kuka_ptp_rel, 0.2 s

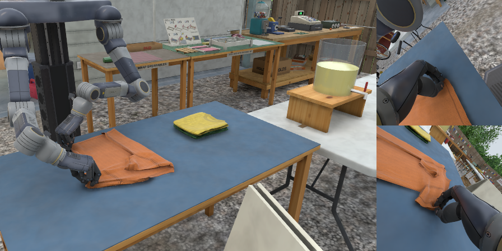R joints 20 44 -9 48 53 -83 -82, 600 -207 15, 7 16 -98, 40 90 18, 0, tips 17 44 121, 23 57 124, 7 57 124, -10 41 57, -22 42 51. L joints 4 36 -73 91 43 -68 -16, 315 -145 15, 0 6 -100, -4 100 6, 0, tips 16 -44 122, 23 -56 125, 6 -53 124, -10 -42 56, -22 -42 51. Torso joints 565. Base. Camera 1480 -600 639, -66 63 -41, 68 73 3

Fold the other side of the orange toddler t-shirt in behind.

R: SET_thumb({thumb_x 0.0, thumb_y 1.4, thumb_z -0.4})
R: SET_index({index_x 0.2, index_y -1.1, index_z 0.2})
R: SET_middle({middle_x -0.6, middle_y -1.3, middle_z -0.5})
R: SET_ring({ring_x -0.2, ring_y 1.3, ring_z -0.2})
L: SET_thumb({thumb_x -0.2, thumb_y -1.4, thumb_z -0.6})
L: SET_index({index_x -0.2, index_y 0.9, index_z -0.5})
L: SET_ring({ring_x -0.1, ring_y -1.0, ring_z -1.0})
